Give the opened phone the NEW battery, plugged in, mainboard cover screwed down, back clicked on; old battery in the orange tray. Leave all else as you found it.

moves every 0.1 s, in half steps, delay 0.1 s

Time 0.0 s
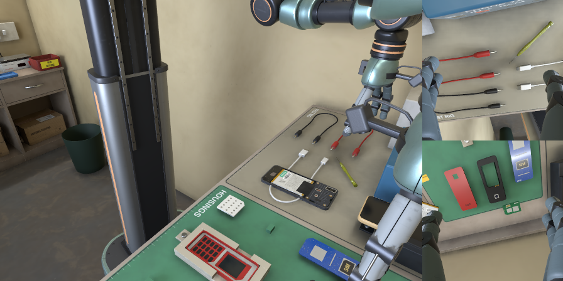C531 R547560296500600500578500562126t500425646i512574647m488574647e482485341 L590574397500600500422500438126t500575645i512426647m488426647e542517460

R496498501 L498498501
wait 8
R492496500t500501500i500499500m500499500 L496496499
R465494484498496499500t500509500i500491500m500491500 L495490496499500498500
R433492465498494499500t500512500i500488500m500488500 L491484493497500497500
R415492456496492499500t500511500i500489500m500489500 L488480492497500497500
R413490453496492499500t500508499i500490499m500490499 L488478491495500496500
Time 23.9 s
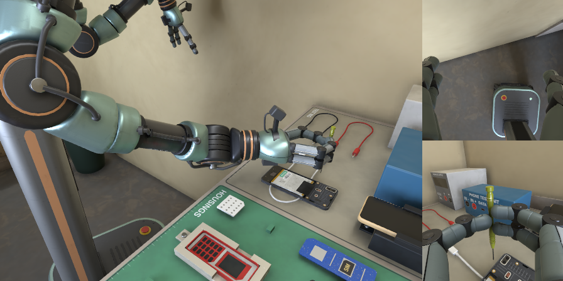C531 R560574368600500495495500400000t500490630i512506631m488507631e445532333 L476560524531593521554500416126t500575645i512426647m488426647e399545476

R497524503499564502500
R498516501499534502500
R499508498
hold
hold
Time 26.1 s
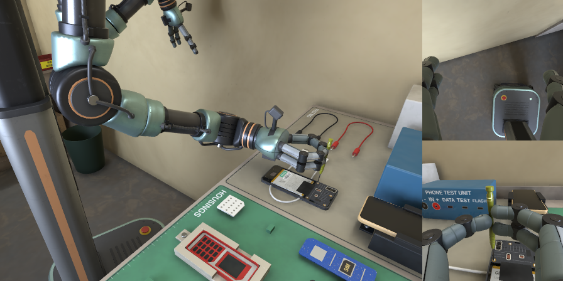C531 R560580368588501453453499412000t500490630i512506631m488507631e449542358 L476560524531593520554500416126t500575645i512426647m488426647e399545476

hold
hold
R496504499500482500500
R494504498500462500500
R495504496500454500500
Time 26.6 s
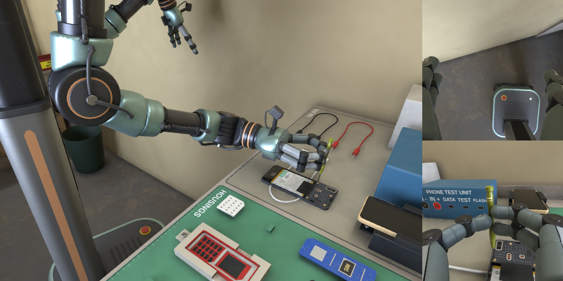C531 R560580368590502456456499410000t500490630i512506631m488507631e448542356 L476560524531593520554500416126t500575645i512426647m488426647e399545476

R495504495502454501500
R497504495501452502500
R499504498499452502500
R499504498500452500500
R499504496500452500500
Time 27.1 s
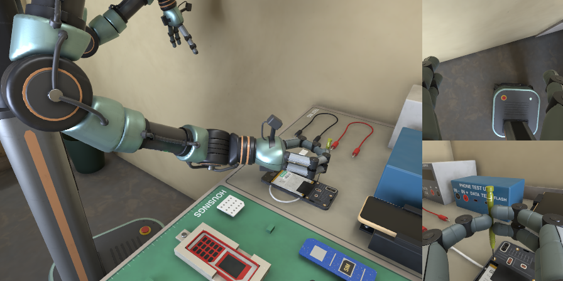C531 R560580369600502496496499400000t500490630i512506631m488507631e446534337 L476560524531593520554500416126t500575645i512426647m488426647e399545476

R499504496499452502500
R499504496499452502500
R499504496500452500500
R499504498500452500500
R499504498499454502500
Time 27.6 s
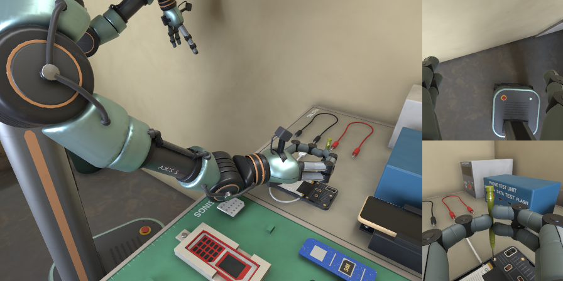C531 R560580369593501537537499407000t500490630i512506631m488507631e454525321 L476560524531593520554500416126t500575645i512426647m488426647e399545476

R499504496498454501500
R499504496498452499500
R499504498500452500500
R501502498499454502500
R501502498498456501500
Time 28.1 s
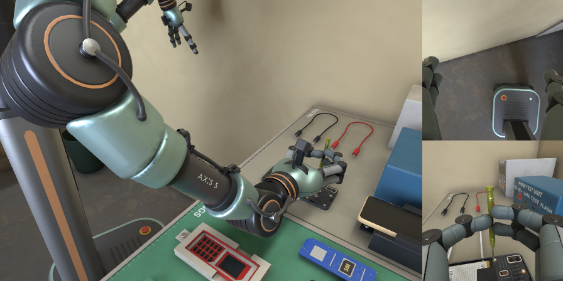C531 R559580370570501571571499430000t500490630i512506631m488507631e467521316 L476560524531593520554500416126t500575645i512426647m488426647e399545476

R501498498498470501500
R501494498
R498488499
R498486499500504500500
R498488501501528498500
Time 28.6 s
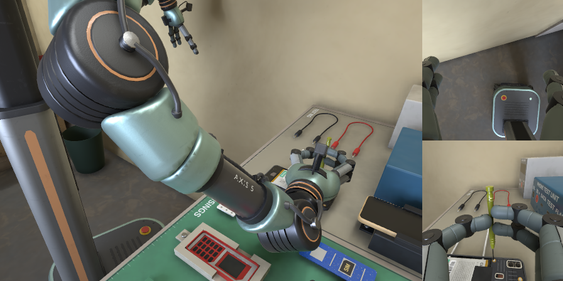C531 R560580370554502584584499446000t500490630i512506631m488507631e474520316 L476560524531593520554500416126t500575645i512426647m488426647e399545476

R495492503501556498500
R491494502500570500500
R491496502500572500500
R495498503500572500500
R497500503500572500500
